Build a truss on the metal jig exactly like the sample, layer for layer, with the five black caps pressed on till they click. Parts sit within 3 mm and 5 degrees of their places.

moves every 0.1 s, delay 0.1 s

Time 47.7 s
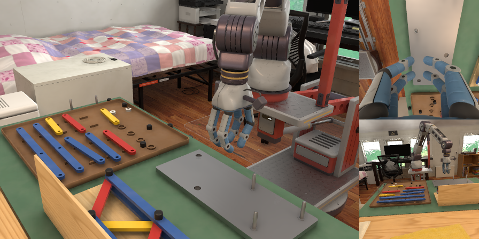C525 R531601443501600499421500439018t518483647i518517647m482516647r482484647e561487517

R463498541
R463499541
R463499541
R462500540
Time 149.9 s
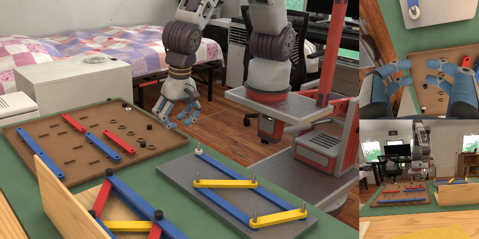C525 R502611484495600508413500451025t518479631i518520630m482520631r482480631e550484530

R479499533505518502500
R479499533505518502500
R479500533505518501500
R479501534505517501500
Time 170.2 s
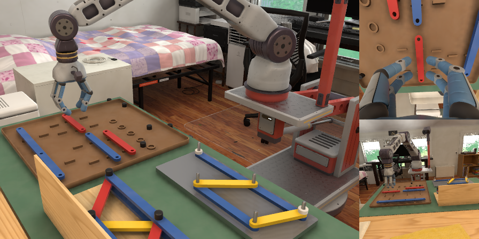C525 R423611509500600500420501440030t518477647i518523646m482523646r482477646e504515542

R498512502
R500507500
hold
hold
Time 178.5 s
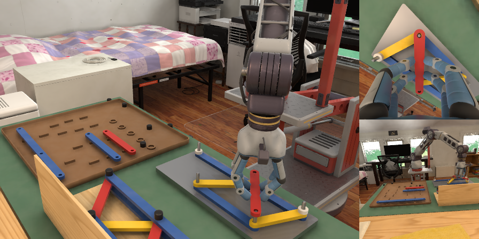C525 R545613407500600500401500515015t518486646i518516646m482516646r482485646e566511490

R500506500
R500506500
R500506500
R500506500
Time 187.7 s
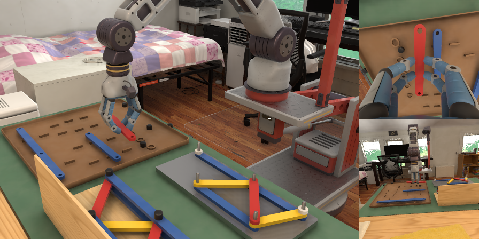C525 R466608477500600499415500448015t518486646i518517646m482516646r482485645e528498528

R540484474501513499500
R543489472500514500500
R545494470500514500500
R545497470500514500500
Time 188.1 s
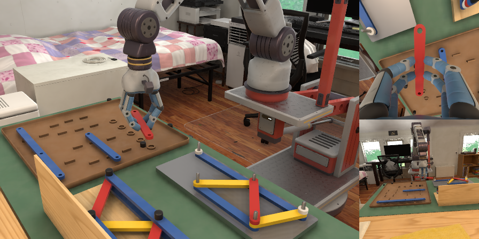C525 R483602466500600500406500465015t518486646i518517646m482516646r482485645e538492525

R545500470500514500500
R545501471500514500500t500512495m500485494r500514495
R543503471500514500500
R540503473499513500500
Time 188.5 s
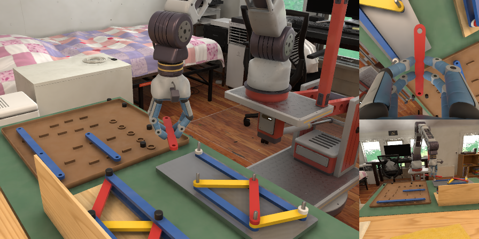C525 R502602453500600501401500485015t518486646i518517646m482516646r482485645e547491519

R535505477499511500500
R528507482500509499500
R519511487500507499500
R512513492500505500500
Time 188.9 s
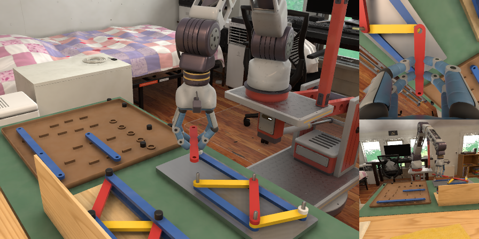C525 R515604444500600501400500501015t518486646i518517646m482516646r482485646e554492514

R506512497
R502508499
R499504500
hold
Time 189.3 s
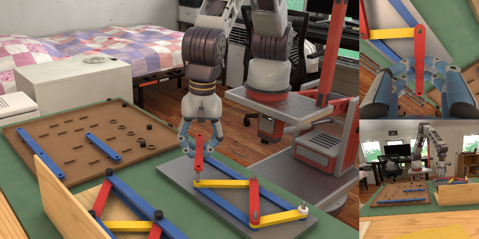C525 R518609442500600501400500504015t518486646i518517646m482516646r482485646e554494511

hold
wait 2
R500501500499500500500
R500502500
R500504500499500500500
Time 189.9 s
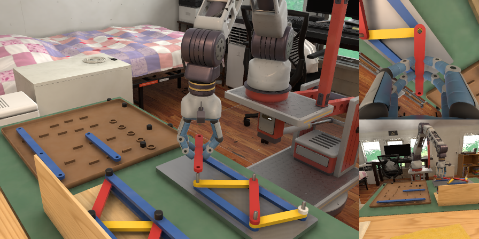C525 R517609442500600500400500504015t518486646i518517646m482516646r482485646e554494511

R500505500
R500506500
R501506500
R501506500
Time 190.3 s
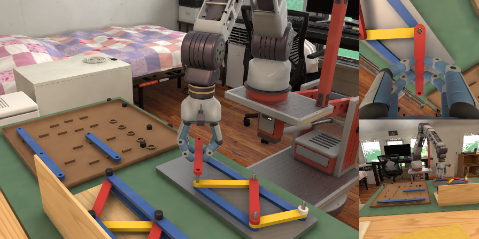C525 R517611442500600499400500504015t518486646i518517646m482516646r482485646e554494511

R500506500
R500506500
R500506500
R500505500
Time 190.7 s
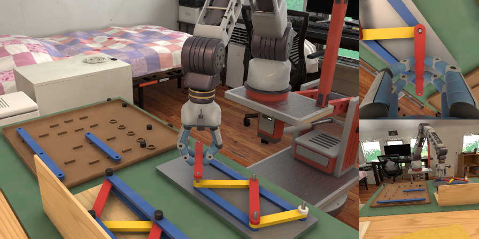C525 R517614442500600499400500504015t518486646i518517646m482516646r482485646e553495510

R500506500
R500506500
R500506500
R500505500
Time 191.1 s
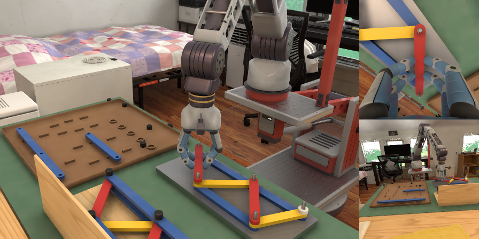C525 R517616442500600499400500504015t518486646i518517646m482516646r482485646e553496509

R500505500
R500504500
R500500500
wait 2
Rt500513494m500486495r500513495
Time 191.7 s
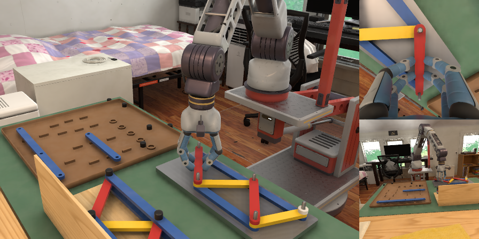C525 R517617442500600499400500504015t518486646i518517646m482516646r482485646e552497508

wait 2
Rt500510496i500486494m500488496r500511496
Rt500504499i500494498m500495499r500504499
Rt500499500i500500501m500501500r500499500
Ri500501500
Rt500499500r500499500
Ri500501500m500501500
Rt500498500i500502500m500502500r500498500
Rt500493500i500505500m500506500r500494500
Rm500505500
Ri500502500m500503500r500497500
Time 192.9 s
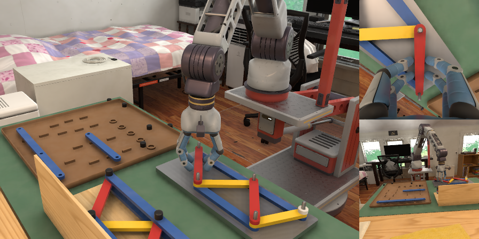C525 R517618442500600499400500504026t518480647i518522647m482521646r482480646e552497508

hold
hold
R500495500
R500490500r500499500
R499484500
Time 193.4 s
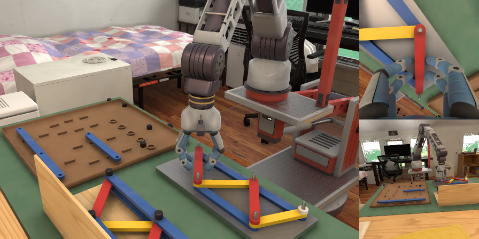C525 R517616442500600499400500504030t518477647i518523647m482523646r482478646e553496509

R496482502500498500500
R488483505500496500500
R479488509500493500500
R469492514500491500500
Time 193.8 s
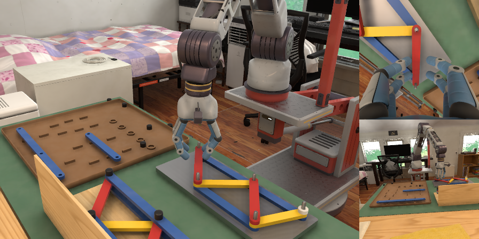C525 R514609444500600499400500500030t518477647i518523647m482523646r482477646e553494512

R462493517500489500500
R455496520500487500500
R450497523501486500500
R448499524501485500500
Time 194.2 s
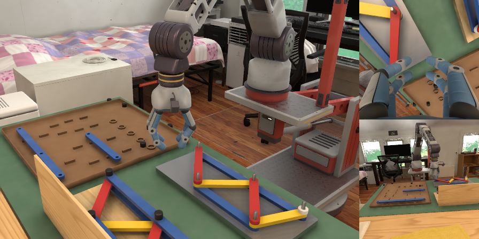C525 R497607452500600499402500483030t518477647i518523647m482523646r482477646e546494516

R448499523500485500500
R448500523500485500500
R448502523501485500500
R450504523501485501500
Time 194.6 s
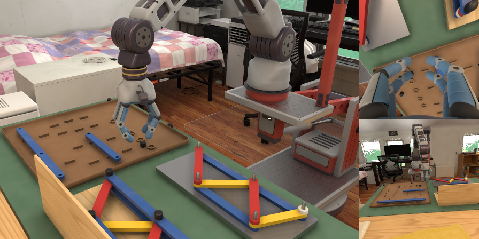C525 R473607463501600499409501459030t518477647i518523647m482523646r482477646e532500521

R452506522500486501500
R458507519500487500500
R465510516500489500500
R476514511500492501500
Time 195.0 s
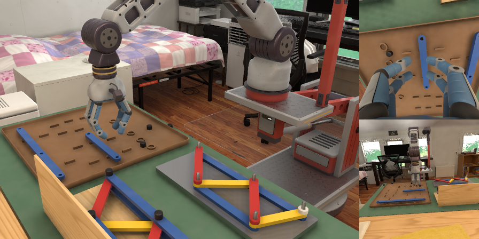C525 R457609470501600500417501444030t518477647i518523647m482523646r482477646e524505523

R486516506500495501500
R494514502500497500500
R498510501
R500505500
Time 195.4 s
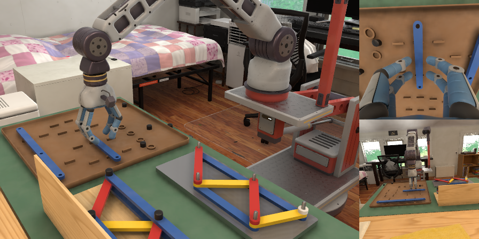C525 R451615473501600500421501438030t518477647i518523647m482523646r482477646e518510523

hold
hold
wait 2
R500504500
R501509500
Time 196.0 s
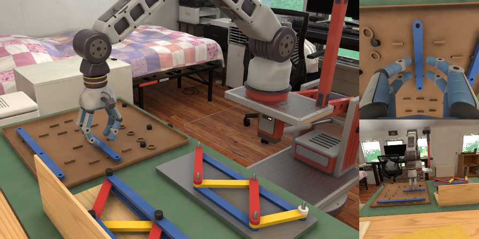C525 R451616473501600500421500438030t518477647i518523647m482523646r482477646e518511523

R501513500
R500513500
R500511500
R500507500
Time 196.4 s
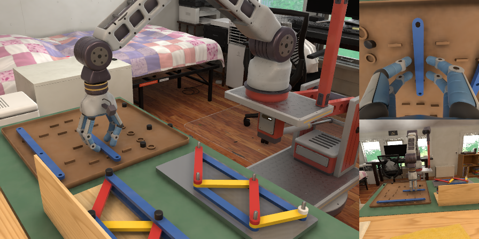C525 R451621473501600500421501438030t518477647i518523647m482523646r482477646e517512522

R500503500
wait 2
Rt500502500i500498500m500499500r500501500
Rt500505500i500495500m500496500r500504500
Ri500495500
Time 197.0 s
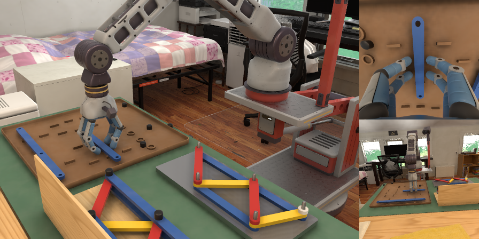C525 R451622473501600500421500438029t518478647i518522647m482523646r482477646e517513522

Rt500505500i500495500m500496500r500504500
Rt500505500i500495500m500496500r500504500
Rt500505500i500495500m500496500r500504500
Rt500499500i500499500m500496501r500504501
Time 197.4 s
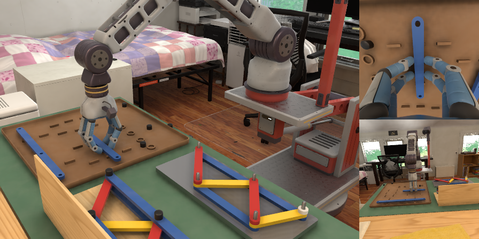C525 R451622473501600500421500438017t518484647i518517647m482518646r482482646e517513522

Ri500500499m500501500r500504500
Rt500505499i500494498m500496499r500503499
Rt500510497i500487496m500490496r500509496
Rt500514495i500481493m500483493r500515493
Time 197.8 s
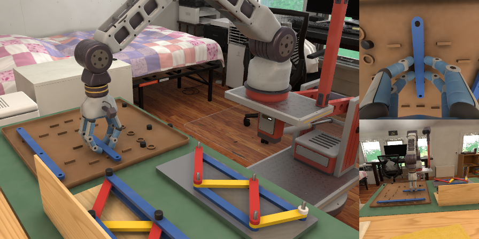C525 R451622473501600500421500438018t518483647i518517647m482518647r482484647e517513522

Ri500481492m500483493r500515493
Rr500515494
hold
hold
R500496500
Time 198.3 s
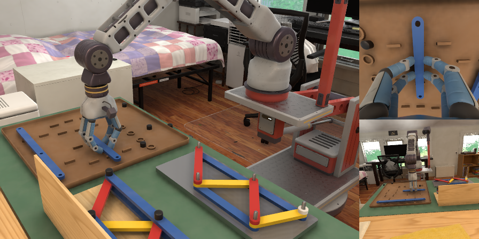C525 R451622473501600499421500438015t518485647i518516647m482516646r482485646e517513522

R500491500
R500483499
R502477498
R507471494
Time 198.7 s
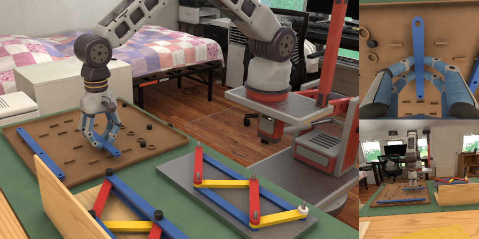C525 R452616472501600499421500438015t518485647i518516647m482516646r482485646e518510523

R513469489
R522471482
R530475476
R536481469
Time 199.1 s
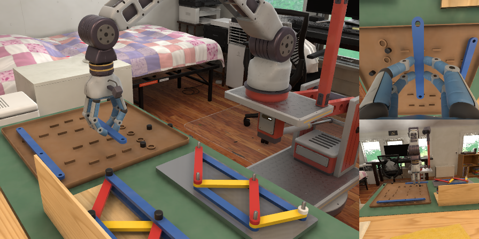C525 R458605467501600499421500438015t518485647i518516647m482516646r482485646e523505523

R539487467
R542493466
R542495466
R542498465
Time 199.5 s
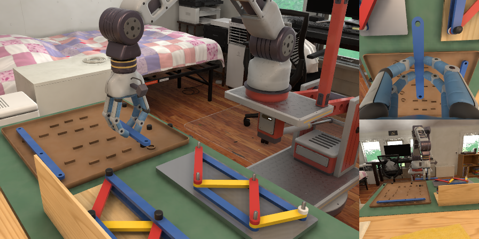C525 R477600451501600500421500438015t518485647i518516647m482516646r482485646e535501516

R542500465
R542500465
R542500465
R542500465t500513494i500481492r500514495
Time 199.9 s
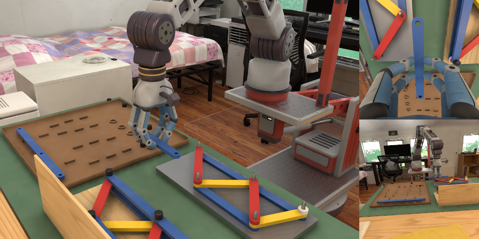C525 R493600438501600500421500438015t518485647i518516647m482516646r482485646e541501510

R542501465
R542501465
R542502466
R540504467
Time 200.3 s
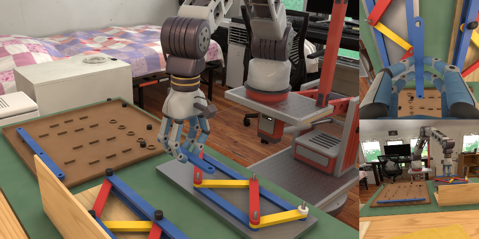C525 R512600421501600500421501438014t518485646i518516647m482516646r482485646e551505501

R538505468
R533507472
R527510478
R518513486
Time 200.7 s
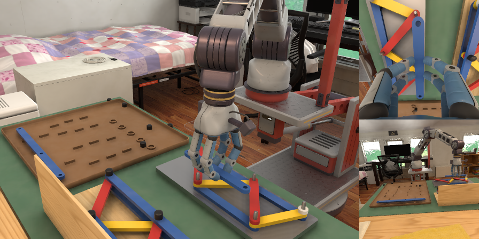C525 R525603410501600500421501438014t518485646i518516647m482516646r482485646e556509495

R511515491
R504513496
R501510499
hold
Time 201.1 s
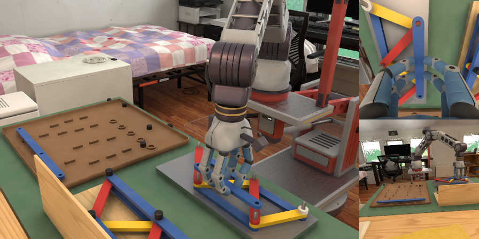C525 R529608407501600500421501438014t518485646i518516647m482516646r482485646e558513491

hold
hold
R500500500
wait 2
R500501500
R500502500500499500500
R500504500
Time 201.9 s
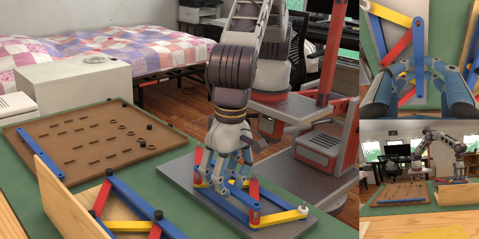C525 R529609407501600500421501438014t518485646i518516647m482516646r482485646e558514491

R500505500
R501506500
R501506500
R500506500
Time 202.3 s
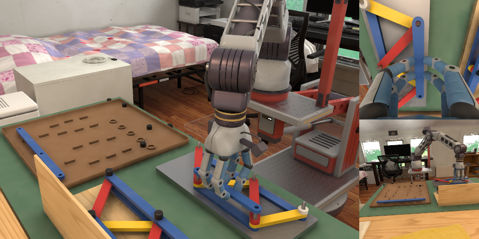C525 R529611407501600500422501438014t518485646i518516647m482516646r482485646e558514490

R500506500
R500506500
R500506500
R500506500m500485494r500513495
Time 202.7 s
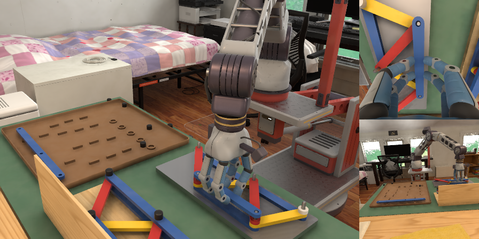C525 R529614407501600500422501438014t518485646i518516647m482516646r482485646e557515489

R500505500
R500504500
hold
R500500500
